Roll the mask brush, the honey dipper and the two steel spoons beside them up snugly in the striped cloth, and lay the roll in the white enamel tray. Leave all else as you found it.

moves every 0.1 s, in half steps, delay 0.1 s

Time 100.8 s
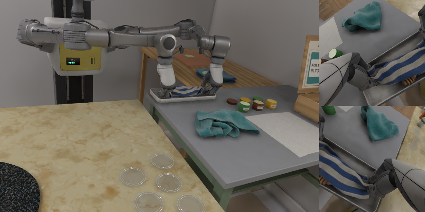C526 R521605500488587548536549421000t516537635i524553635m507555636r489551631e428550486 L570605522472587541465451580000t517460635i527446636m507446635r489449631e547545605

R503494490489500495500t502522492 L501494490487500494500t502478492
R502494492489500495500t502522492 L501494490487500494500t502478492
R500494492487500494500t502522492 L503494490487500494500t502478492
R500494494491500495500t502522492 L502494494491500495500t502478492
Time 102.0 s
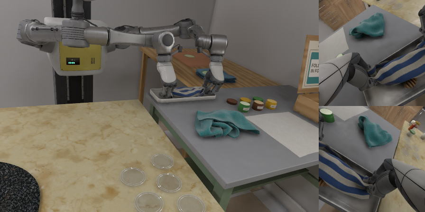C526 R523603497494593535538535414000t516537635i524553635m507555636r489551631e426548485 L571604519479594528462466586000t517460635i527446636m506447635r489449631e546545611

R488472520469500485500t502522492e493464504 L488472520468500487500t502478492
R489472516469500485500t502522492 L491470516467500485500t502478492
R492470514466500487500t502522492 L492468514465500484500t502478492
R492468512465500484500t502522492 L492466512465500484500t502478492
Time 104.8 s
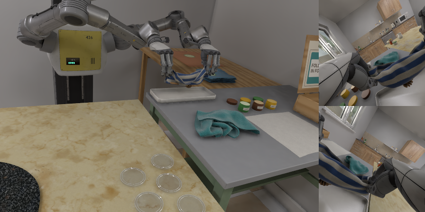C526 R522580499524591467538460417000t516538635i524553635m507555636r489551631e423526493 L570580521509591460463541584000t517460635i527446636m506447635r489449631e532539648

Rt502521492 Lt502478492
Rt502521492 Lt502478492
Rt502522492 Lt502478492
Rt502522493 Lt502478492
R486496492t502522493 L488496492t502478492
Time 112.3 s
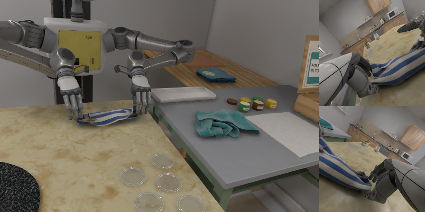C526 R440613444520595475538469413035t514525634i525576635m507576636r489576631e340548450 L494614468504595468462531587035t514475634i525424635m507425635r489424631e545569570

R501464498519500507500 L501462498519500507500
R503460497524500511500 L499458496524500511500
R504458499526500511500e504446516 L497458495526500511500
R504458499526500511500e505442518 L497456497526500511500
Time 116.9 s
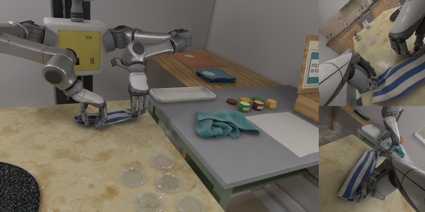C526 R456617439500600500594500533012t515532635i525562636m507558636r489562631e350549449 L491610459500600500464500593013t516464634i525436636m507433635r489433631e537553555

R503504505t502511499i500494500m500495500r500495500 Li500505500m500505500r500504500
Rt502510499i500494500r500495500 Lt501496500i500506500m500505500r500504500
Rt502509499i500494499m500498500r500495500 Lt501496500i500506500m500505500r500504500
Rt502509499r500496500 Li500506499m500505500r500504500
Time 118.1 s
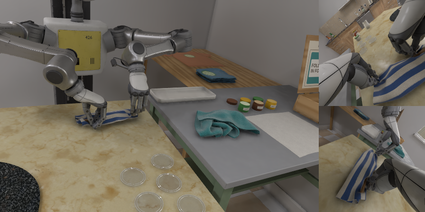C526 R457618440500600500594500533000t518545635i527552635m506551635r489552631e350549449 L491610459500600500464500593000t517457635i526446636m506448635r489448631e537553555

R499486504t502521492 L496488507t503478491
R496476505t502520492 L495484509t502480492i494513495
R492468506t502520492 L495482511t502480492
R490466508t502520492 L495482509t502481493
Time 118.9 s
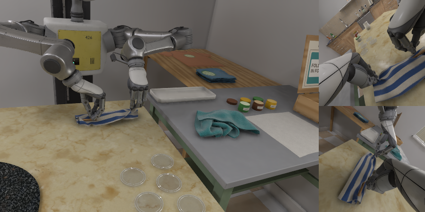C526 R455609441500600500594500533000t518546635i526553635m506551635r489552631e347546450 L490605461500600500464500593000t518455635i526445636m506450634r489449631e537551556

Rm500503500 Lt502480492
Rt501507498i499496499m500499499 Lt502480492
Rt501506499i499497499 Lt502480492
Lt502480492
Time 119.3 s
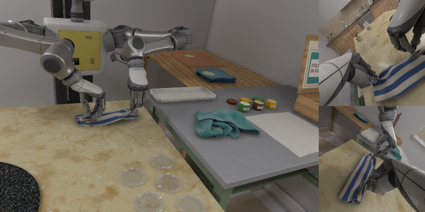C526 R455609441500600500594500533000t518545634i525556636m506554635r489555631e347546450 L490605461500600500464500593000t518454635i526445636m506450634r489449631e537551556

Rt500504499m500499500 Lt502480492
Rt500502499i500498499 Lt502480492
Lt502480492
Lt502480492
Rt501504499 Lt502481492
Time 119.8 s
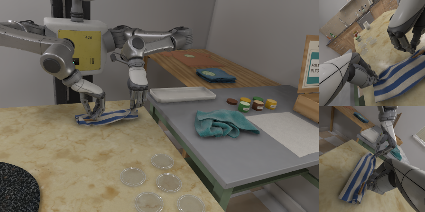C526 R455609441500600500594500533000t518545635i525556636m506554635r489555631e347546450 L490606461500600500464500593000t518454635i526445636m506450634r489449631e537551556

Lt502481492
Lt502481492
Rt501503499 Lt502481492
Lt502481492
Lt502481492
Lt502481492
Lt502481492
Lt502481492
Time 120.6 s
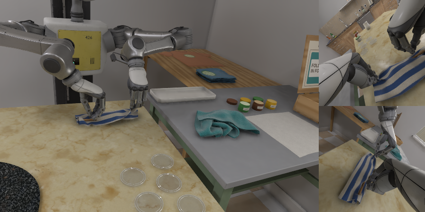C526 R455609441500600500594500533000t518545634i525556636m506554635r489555631e347546450 L490606461500600500464500593000t518454634i525445636m506450634r489449631e537551556

Lt502481492
Lt502481492
Lt502481492
Lt502481492
Lt502481492
Lt502481492
Lt502481492
Lt502481492
Lt502481492
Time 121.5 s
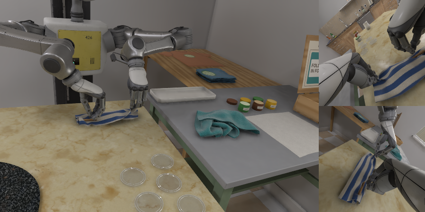C526 R455609441500600500594500533000t518545634i525556636m506554635r489555631e347546450 L490606461500600500464500593000t518454634i525445636m506450634r489449631e537551556

Lt502481492
Lt502481492
Lt502481492
Lt502481492
Lt502481492
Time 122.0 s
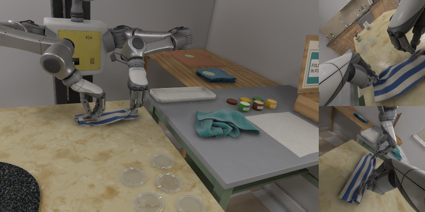C526 R455609441500600500594500533000t518545634i525556636m506554635r489556631e347546450 L490606461500600500464500593000t518454634i525445636m506450634r489449631e537551556

Lt502481492
Lt502481492
Lt502481492
Lt502481492
Lt502481492
Lt502481492
Lt502481492
Lt502481492
Lt502482492
Lt502482492
Lt502482493
Lt502482493
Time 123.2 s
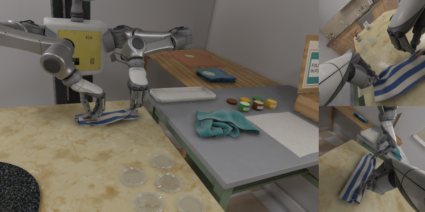C526 R455609441500600500594500533000t518545634i525556636m506554635r489556631e347546450 L490606461500600500464500593000t518453634i525445636m506450634r489449631e537551556

Lt502482493
Lt502482493
Lt502482493
Lt502482493
Lt502482492
Lt502482492
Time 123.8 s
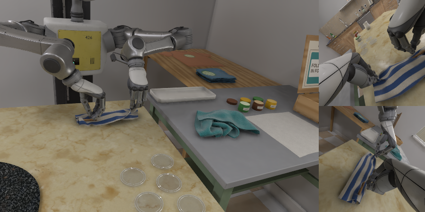C526 R455609441500600500594500533000t518545634i525556636m506554635r489555631e347546450 L490606461500600500464500593000t518453634i525445636m506449634r489449631e537551556

L499496504t502482493
R488496497500508500500t500499499i500501500m500503500r500503500e493490502 L494488513494500498500t502482493
R474492491500518500500t498490500i501510501m500507499r500508500 L489478526487500496500t502482493
R464486488500522500500t497483500i501514500m500521503r500513500 L484474535481500493500t502482493
R463488490500524500500t497484500i500516500m500515500r500510499 L485476539481500493500t502482493
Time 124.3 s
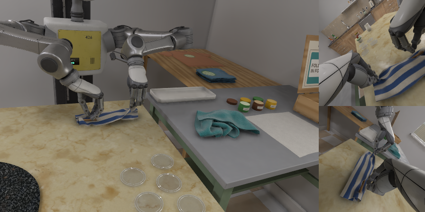C526 R452609440500600501596500527000t517543634i526558636m506557635r489559631e345543451 L489604463501600496464505593000t518453634i526445636m506449634r489449631e538550558

R464488488500524500500i499510499m500511500r500509500 L483482539483500493500t502482492
R464490486500524500500r500507500 L484490541485500494500t502482492
R462488486500524500500t500499500i499501500 L482494543485500494500t502482492
R464490488500524500500e470480512 L484498541485500494500t502482493e507506519
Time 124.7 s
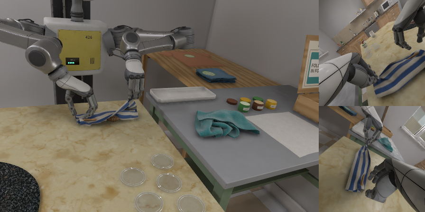C526 R445607437500600501599500511030t515528634i525574635m506573635r489571631e336540453 L486600471507598483464519592000t518453634i525445636m506449634r489449631e540551564

R475492493499516502500 L488498530491500495500t502482493e506506510
Lt502482493e503504503
Lt502482492
Lt502482492
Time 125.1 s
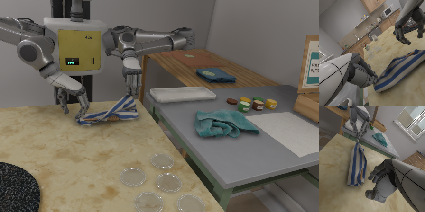C526 R440605435500600501600500499030t515527634i525574636m506574635r489574631e331536455 L484599476510596476465526590000t518453634i525445636m506449634r489449631e542553566

Lt502482492
Lt502482493
Lt502482493
L499498502t502482493
R501498502 Lt502482493
Lt502482493
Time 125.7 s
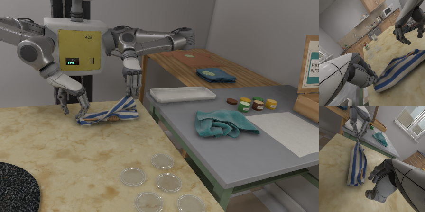C526 R440605435500600501600500499030t515527634i525574636m506574635r489574631e331536455 L484599476510597476465526590000t518453634i525445636m506449634r489449631e542552566

Lt502482493
Lt502482492
Lt502482492
Lt502482493
Lt502482493
Lt502482493
Lt502482493
Lt502482493
Lt502482493
Lt502483493
Lt502483492
Lt502483493
Lt502483493
Lt502482493
Lt502482493
Lt502482493
Lt502483493
Lt502483493
Lt502483493
Lt502483493
Lt502483493
Lt502483493
Lt502483493
Lt502483493
Lt502483493
Lt502483493
Lt502483493
Lt502483493
Lt502483493
L497502510506506502500t502483493
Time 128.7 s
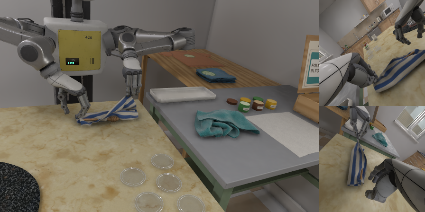C526 R440605435500600501600500499030t515527634i525574636m506574635r489574631e332536455 L484599476510597476465526590000t518452634i526445636m506449634r489449631e542552566

L494508521513512504500t502483493
L490512528519516507500t502483493
L490512530523516508500t502483493
L490514528523516506500t502483493
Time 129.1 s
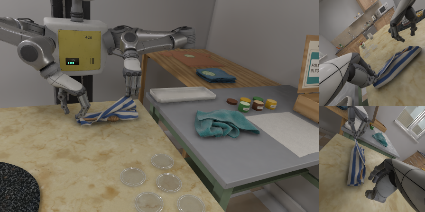C526 R440605435500600501600500499030t515527634i525574636m506574635r489574631e332536455 L483601480506598483471517594000t518452634i526445636m506449634r489449631e542551569

L491516526521516506500t502483493
L491520525522516504500t502483493
L492520523520514503500t502483493
L492522521520514503500t502483493
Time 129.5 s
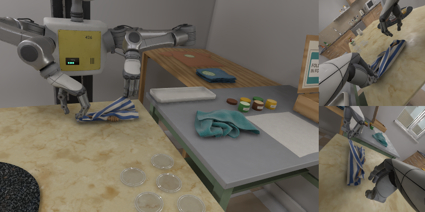C526 R440605435500600501600500499030t515527634i525574636m506574635r489574631e332536455 L481605485501600497480503598000t518452634i526445636m506449634r489449631e543549571

L493522519518514503500t502483493
L493522517514512502500t502483493
L493520517510508501500t502483493
L494522515t502483493e499504496
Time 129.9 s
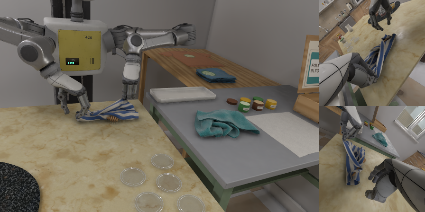C526 R440605435500600501600500499030t515527634i525574636m506574635r489574631e332536455 L479610490499599511491489599000t518452634i526445636m506449634r489449631e543548571

L494520513t502483493
L495514509t502483493
Lt502483493
Lt502483493
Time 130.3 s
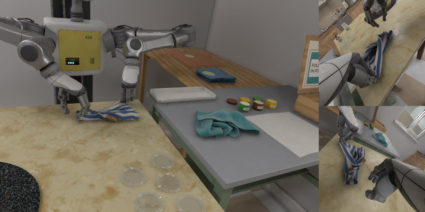C526 R440605435500600501600500499030t515527634i525574636m506574635r489574631e332536455 L478614492499599514492486599000t518452634i526445636m506449634r489449631e543549571

Lt502483493
Lt502483493
Lt502483493
Lt502483493
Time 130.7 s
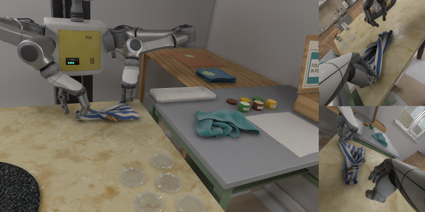C526 R440605435500600501600500499030t515527634i525574636m506574635r489574631e332536455 L478614492499599514492486599000t518452634i526445636m506449634r489449631e543549571

R511498505498496499500t500498500i500502500m500503500r500503500 Lt502483493
R542500514498482499500t499494500i500506500m500506500r500506500 Lt502483493
R569500519500470500500 Lt502483493
R582502520500464500500 Lt502483493
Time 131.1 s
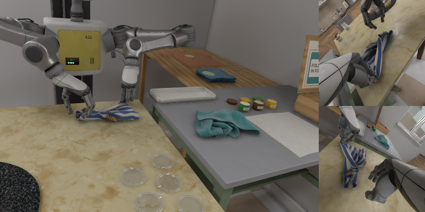C526 R445605437500600500600500507038t514524634i525577636m507578635r489578631e335537454 L478614492500599514492486599000t518452634i526445636m506449634r489449631e543549571

R583500521501464498500t500499500 Lt502483493
R581500522501464498500e596530489 Lt502483493
R581500522500464500500 Lt502483493
R579502522500464500500 Lt502483493
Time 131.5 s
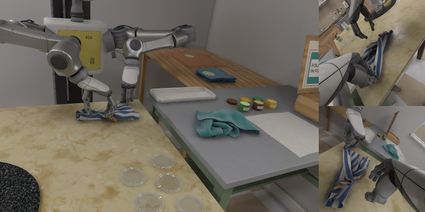C526 R463606441500600501594500533042t514522634i525580636m507580635r489580631e353544450 L478614492500599514492486599000t518452634i526445636m506449634r489449631e543549571

R567510519500470500500 Lt502482493
R540524513498482499500 Lt502482493
R518536509 Lt502483493
R505542505e511524499 Lt502483493
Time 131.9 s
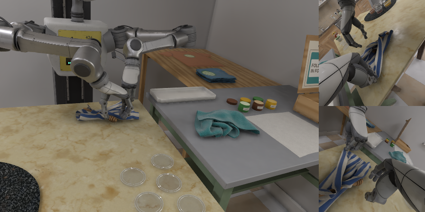C526 R475610444499600500587501549042t514522634i525580636m507580636r489580631e370550451 L479615492499599514492486599000t518452634i526445636m506449634r489449631e543549571

R500538506501502498500e507518498 Lt502483493
R497522512 Lt502483493
R491508516 Lt502483493
R489500518 Lt502483493
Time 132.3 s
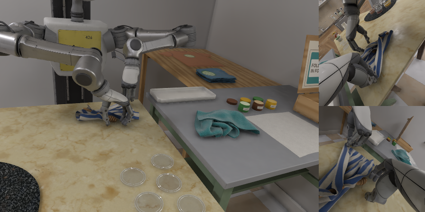C526 R475616446500600500587500549042t514522634i525580636m507580636r489580631e371553450 L479614492499599514492486599000t518452634i526445636m506449634r489449631e543549571

R489498518 Lt502483493
R489498518 Lt502483492
R489500516 Lt502483492
Lt502482493
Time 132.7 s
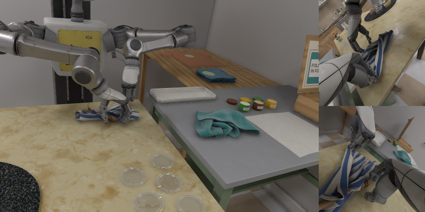C526 R473617449500600500587500549042t514522634i525580636m507580636r489580631e368552450 L479614492499599514492486599000t518453634i525445636m506449634r489449631e543549571

R497498503 Lt502482493
Lt502482493
Lt502482493
L498498501t502482493
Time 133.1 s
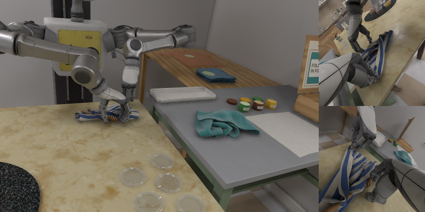C526 R473617450500600500587500549042t514522634i525580636m507580636r489580631e367552450 L479614492499599514492486599000t518453634i525445636m506449634r489449631e543549571

Lt502482493
Lt502482493
Lt502482492
Lt502482492
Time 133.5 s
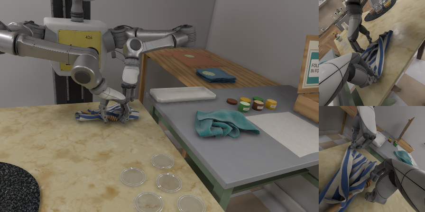C526 R473617450500600500587500549042t514522634i525580636m507580636r489580631e367552450 L478614492499599514492486599000t518452634i526445636m506449634r489449631e543549571

Lt502483492
Lt502482493
Rt500501500i500499500m500499500 Lt502482493
R498498501500494500500t501504500i500495500m500496500r500496500 Lt502482493
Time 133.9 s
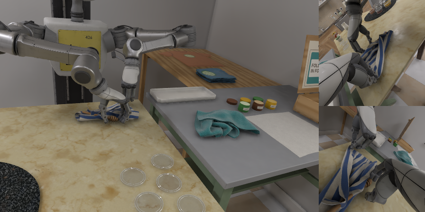C526 R473617450500600500587500549042t514522634i525580636m507580635r489580631e367552450 L478614492499599514492486599000t518453634i525445636m506449634r489449631e543549571

R497498503500484500500t501505500i500494500m500495500r500495500 Lt502482493
R497500503500478500500t501505500i500494500m500495500 Lt502482493
R498500506500476500500t501504500i500494500m500495500r500495500 Lt502482493
R498498506500482500500t501504500i500494500m500495500r500495500 Lt502482492
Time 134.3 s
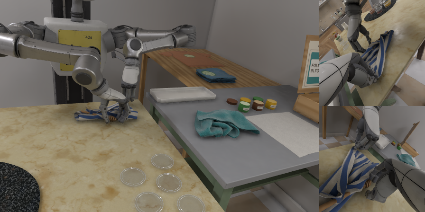C526 R472617450500600500581500558031t515527634i525574636m506574636r489575631e369554450 L478614492499599514492486599000t518452634i526445636m506449634r489449631e543549571

Ri500494500m500495500r500495500 Lt502483492
R498498501500498500500t501504500i500494500m500495500r500495500 Lt502483492
Ri500493500m500495500r500495500 Lt502482493
Rt501504500i500493499m500494499r500495500 Lt502482493
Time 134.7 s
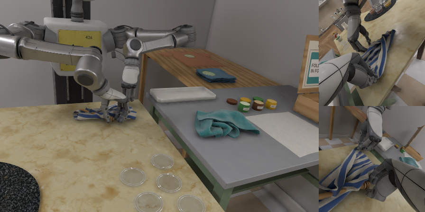C526 R473617450500600500577500563020t515531634i525566636m506568636r489569631e370556450 L478614492499599514492486599000t518453634i525445636m506449634r489449631e543549571

Rt501504500i500493499m500494499r500495500 Lt502482493
Rt500499500i500499499m500495500r500495500 Lt502482493
Rm500496501r500495500 Lt502482493
Rm500496501r500495500 Lt502482493
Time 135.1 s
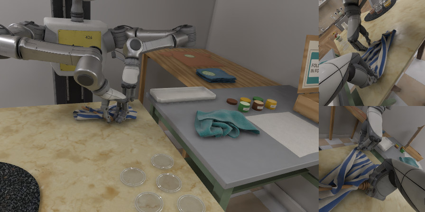C526 R473617450500600500577500563014t515531634i525562636m506561635r489562631e370556450 L478614492499599514492486599000t518453634i525445636m506449634r489449631e543549571

Rm500495500r500495500 Lt502482493
Ri500501500m500494499r500495500 Lt502483493
Rm500494499r500495500 Lt502483493
Rt500503500m500499500r500497500 Lt502483492
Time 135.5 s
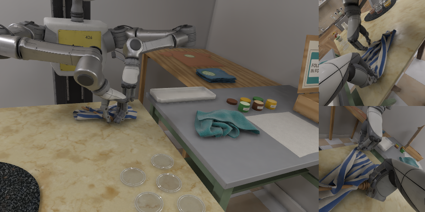C526 R473617450500600500577500563012t515531634i525563635m506555635r489556631e370556450 L478614492499599514492486599000t518452634i526445636m506449634r489449631e543549571

R498500499t501508498i499497499m500500499 Lt502483492
Rt501513497i499493498m500499499 Lt502482493
Rt501512497r500499500 Lt502482493
R498498501t501510497 Lt502482493
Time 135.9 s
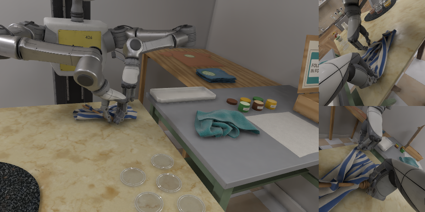C526 R473617450500600500577500563002t517539633i524560634m506553634r489554631e370556450 L478614492499599514492486599000t518453634i525445636m506449634r489449631e543549571

Rt499502500m500499500 Lt502482493
Rt499497501i500501501r500499500 Lt502482493
Rt499498501m499500500r500502500 Lt502482493
Rt499501500i500499501m500500499 Lt502483493
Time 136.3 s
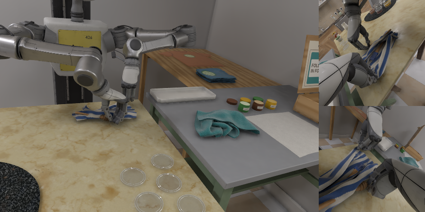C526 R472617450500600500577500563000t517541632i524558634m507552634r489553631e370556450 L478614492499599514492486599000t518452634i526445636m506449634r489449631e543549571

Rt499498502i501501501m500503501 Lt502483493
Rt500500502i501498501 Lt502483493
Rt500501502i500497501 Lt502483493
Rt501504500 Lt502483493
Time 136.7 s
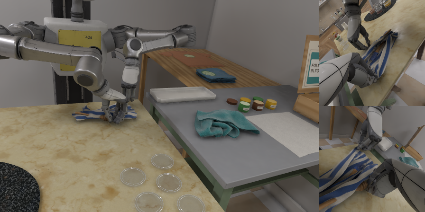C526 R472617450500600500577500563000t517540634i525558636m506555635r489555631e370556450 L478614492499599514492486599000t518452634i526445636m506449634r489449631e543549571

Rt501504500i500498500 Lt502483493
Rt501506498i499496498m500498499 Lt502483493
Rt501510496i499493497m500497498 Lt502483493
Rt501513495i498492497m500496498 Lt502483493
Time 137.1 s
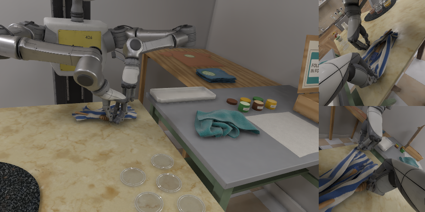C526 R472617450500600500577500563000t517544634i525555636m506554635r489555631e370556450 L478614492499599514492486599000t518452634i526445636m506449634r489449631e543549571

Rt501512496 Lt502483493
Rt501511496 Lt502483493
Rt501511496 Lt502483493
R498498501500492500500t500505498i500498499m500502500r500504500 Lt502483493
R498498499500484500500t498492500i501510500m500511501r500512501 Lt502483493
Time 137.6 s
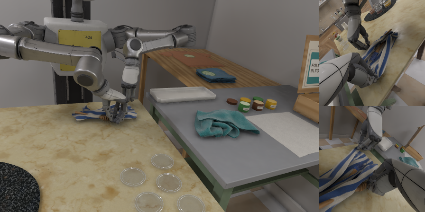C526 R472617450500600500577500563000t518546634i524555636m507553635r489555631e370556450 L478614492499599514492486599000t518452634i525445636m506449634r489449631e543549571

R498498499500480500500t497481501i501517501m501525504r500516500e524508504 Lt502483493
R496498499500480500500t497479501i501517501m500519501r500518500 Lt502483493
R496496499500480500500i500514499m500513499 Lt502483493
R494498498500478500500r500507500 Lt502483493
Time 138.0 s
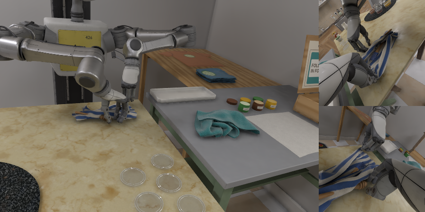C526 R472617450500600500569500573026t515530634i526570637m507574637r489571632e373557450 L479614492499599514492486599000t518452634i525445636m506449634r489449631e543549571

R494498498500478500500 Lt502483493
R494498498500478500500 Lt502483493
R496498501500480500500 Lt502483493
R494498500500480500500 Lt502483493
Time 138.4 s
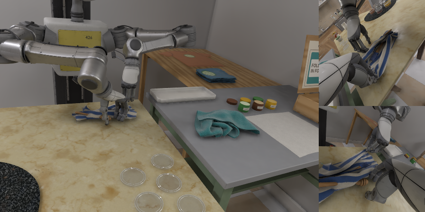C526 R471617449500600501557499582037t514524634i525577635m507578635r489578632e377560451 L478614492499599514492486599000t518452634i525445636m506449634r489449631e543549571

R492498500500486500500 Lt502483493
R489498501 Lt502483493
R487498503 Lt502482493
R485498500 Lt502482492
